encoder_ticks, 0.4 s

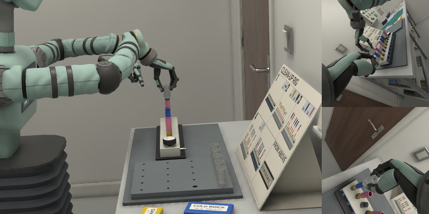R joints 96 10 -59 74 77 -102 92, 541 148 162, 7 -2 -100, 95 30 6, 18, tips 12 22 104, 20 53 105, 5 52 104. L joints 9 89 4 122 122 -53 -8, 428 288 145, 17 -20 -97, -62 74 -26, 0, tips 28 -65 80, 24 -92 102, 5 -34 53. Torso joints 237. Base. Camera 549 -1659 576, -2 97 -26, 100 0 -7
3137,2167,1376,2893,2928,883,3094,18,12,22,104,20,53,105,5,52,104,2154,3057,2088,3438,3437,1449,1961,0,28,-65,80,24,-92,102,5,-34,53,237,0,0,2048

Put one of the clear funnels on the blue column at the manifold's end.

3139,2166,1377,2892,2929,883,3094,22,12,19,104,20,55,105,5,55,105,2154,3058,2089,3438,3437,1449,1961,0,28,-66,79,24,-92,102,5,-34,53,237,0,0,2048
